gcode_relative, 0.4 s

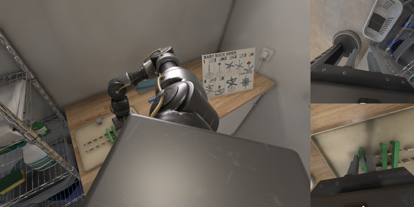R 347 -465 948, 0 0 -100, 67 75 0, 21. L 372 189 1024, 0 0 -100, 87 -50 0, 32. Head -74 46. Camera 73 -78 1625, 19 -67 -72, -96 -28 0

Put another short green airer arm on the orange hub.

T1 G91 G1 X0.0 Y0.0 Z0.0 A0.0 B0.0 C0.0 S0.0
